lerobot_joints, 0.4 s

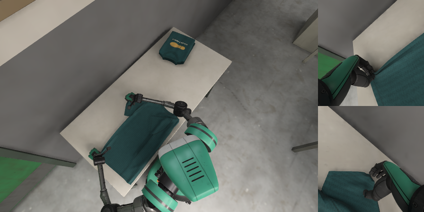R joints 58 28 -56 61 37 -52 31, 679 -210 842, 3 1 -100, 100 0 3, 52, tips 15 13 124, 21 80 125, 4 81 126, -13 81 122, -28 83 109. L joints 57 54 -70 88 44 -49 44, 580 281 828, 0 1 -100, -100 1 0, 0, tips 17 -45 122, 21 -58 125, 5 -55 125, -13 -51 121, -28 -53 109. Torso joints 291. Base. Camera 87 143 2248, 24 -31 -92, -79 -62 0
{"right_j1.pos": 58.3, "right_j2.pos": 28.2, "right_j3.pos": -55.7, "right_j4.pos": 61.0, "right_j5.pos": 37.0, "right_j6.pos": -51.8, "right_j7.pos": 31.3, "right_grip.pos": 54, "right_thumb_x.pos": 15.0, "right_thumb_y.pos": 13.2, "right_thumb_z.pos": 124.4, "right_index_x.pos": 20.8, "right_index_y.pos": 80.0, "right_index_z.pos": 125.2, "right_middle_x.pos": 3.7, "right_middle_y.pos": 80.5, "right_middle_z.pos": 125.6, "right_ring_x.pos": -12.6, "right_ring_y.pos": 80.9, "right_ring_z.pos": 121.7, "right_little_x.pos": -27.8, "right_little_y.pos": 82.7, "right_little_z.pos": 109.5, "left_j1.pos": 56.9, "left_j2.pos": 54.1, "left_j3.pos": -70.3, "left_j4.pos": 87.9, "left_j5.pos": 43.7, "left_j6.pos": -48.6, "left_j7.pos": 43.7, "left_grip.pos": 0, "left_thumb_x.pos": 16.6, "left_thumb_y.pos": -44.9, "left_thumb_z.pos": 122.0, "left_index_x.pos": 21.1, "left_index_y.pos": -57.6, "left_index_z.pos": 125.2, "left_middle_x.pos": 4.5, "left_middle_y.pos": -55.0, "left_middle_z.pos": 124.7, "left_ring_x.pos": -12.7, "left_ring_y.pos": -50.8, "left_ring_z.pos": 121.2, "left_little_x.pos": -27.7, "left_little_y.pos": -53.1, "left_little_z.pos": 109.4, "t1.pos": 291.5, "forward.pos": 0.0, "left.pos": 0.0, "turn_left.pos": 0.0}

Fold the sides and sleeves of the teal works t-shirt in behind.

{"right_j1.pos": 57.4, "right_j2.pos": 26.9, "right_j3.pos": -55.9, "right_j4.pos": 58.3, "right_j5.pos": 36.2, "right_j6.pos": -49.4, "right_j7.pos": 31.0, "right_grip.pos": 54, "right_thumb_x.pos": 15.1, "right_thumb_y.pos": 13.7, "right_thumb_z.pos": 124.5, "right_index_x.pos": 20.8, "right_index_y.pos": 80.1, "right_index_z.pos": 125.2, "right_middle_x.pos": 3.7, "right_middle_y.pos": 80.6, "right_middle_z.pos": 125.5, "right_ring_x.pos": -12.6, "right_ring_y.pos": 81.1, "right_ring_z.pos": 121.7, "right_little_x.pos": -27.8, "right_little_y.pos": 83.0, "right_little_z.pos": 108.7, "left_j1.pos": 56.9, "left_j2.pos": 54.1, "left_j3.pos": -70.3, "left_j4.pos": 87.9, "left_j5.pos": 43.7, "left_j6.pos": -48.6, "left_j7.pos": 43.6, "left_grip.pos": 0, "left_thumb_x.pos": 19.4, "left_thumb_y.pos": -70.7, "left_thumb_z.pos": 108.0, "left_index_x.pos": 19.8, "left_index_y.pos": -38.6, "left_index_z.pos": 117.1, "left_middle_x.pos": 4.9, "left_middle_y.pos": -46.9, "left_middle_z.pos": 120.7, "left_ring_x.pos": -12.7, "left_ring_y.pos": -50.7, "left_ring_z.pos": 121.2, "left_little_x.pos": -27.7, "left_little_y.pos": -53.0, "left_little_z.pos": 109.4, "t1.pos": 291.4, "forward.pos": 0.1, "left.pos": 0.0, "turn_left.pos": 0.0}
